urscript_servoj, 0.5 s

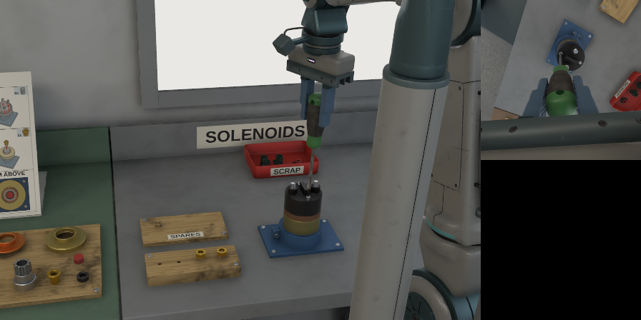R joints -22 5 -6 102 1 73 -113, 459 118 284, 0 0 -100, 77 63 0, 31. Torso joints 496. Base. Camera -546 326 730, 88 -7 -47, -6 -100 3
servoj([-0.3793, 0.0875, -0.1000, 1.7750, 0.0102, 1.2808, -1.9799])
rq_move(182)
set_torso([0.496])
set_base([0.000, 0.000, 0.0000])

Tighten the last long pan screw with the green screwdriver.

servoj([-0.3946, 0.0922, -0.1172, 1.7907, 0.0125, 1.2603, -1.5690])
rq_move(204)
set_base([0.000, 0.000, 0.0005])
